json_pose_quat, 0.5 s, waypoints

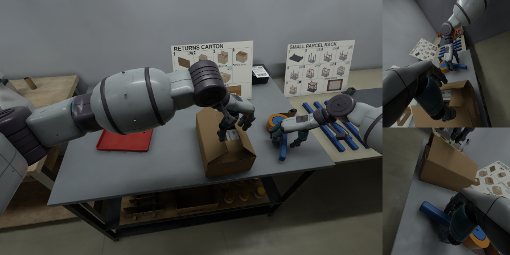R 616 -478 93, 2 0 -100, 46 89 0, 51, tips 21 22 153, 30 93 155, 6 94 155. L 568 -206 268, 1 0 -100, -43 90 0, 75, tips 22 -10 153, 30 -105 154, 6 -106 154. Base. Head -8 49. Camera 175 -10 755, 66 -9 -75, -13 -99 0
{"right": {"position": [0.616, -0.478, 0.093], "rotation": [0.008, 0.236, 0.972, 0.000], "gripper": 0.051, "thumb": [0.021, 0.022, 0.153], "index": [0.030, 0.093, 0.155], "middle": [0.006, 0.094, 0.155]}, "left": {"position": [0.568, -0.206, 0.268], "rotation": [0.003, -0.219, 0.976, 0.000], "gripper": 0.075, "thumb": [0.022, -0.010, 0.153], "index": [0.030, -0.105, 0.154], "middle": [0.006, -0.106, 0.154]}, "base": [0.000, 0.000, 0.000], "head": [-0.131, 0.847]}

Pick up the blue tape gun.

{"right": {"position": [0.615, -0.479, 0.093], "rotation": [0.009, 0.238, 0.971, 0.001], "gripper": 0.029, "thumb": [0.021, 0.034, 0.153], "index": [0.030, 0.081, 0.155], "middle": [0.006, 0.081, 0.155]}, "left": {"position": [0.567, -0.206, 0.268], "rotation": [0.004, -0.217, 0.976, -0.001]}}
